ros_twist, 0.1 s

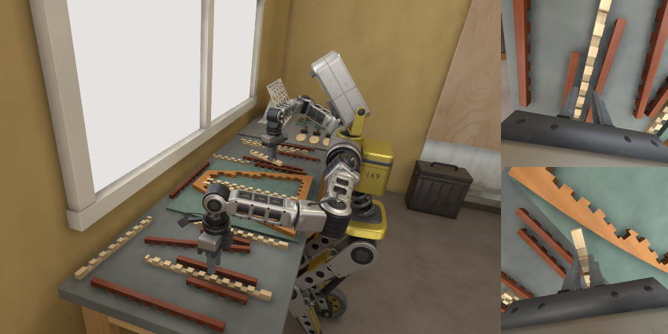R 355 -136 84, -6 -3 -100, 48 87 -6, 15. L 339 602 60, 0 0 -100, -1 -100 0, 25. Base. Camera 96 1224 670, 23 -88 -42, -95 -29 8

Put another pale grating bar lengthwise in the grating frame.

right_twist: {linear: {x: -0.154, y: 0.118, z: -0.003}, angular: {x: -0.21, y: 0.09, z: 0.66}}
right_gripper: {position: 0.000}
left_twist: {linear: {x: 0.000, y: 0.000, z: 0.000}, angular: {x: 0.00, y: 0.00, z: 0.00}}
left_gripper: {position: 0.025}
cmd_vel: {linear: {x: 0.000, y: 0.000}, angular: {z: 0.00}}
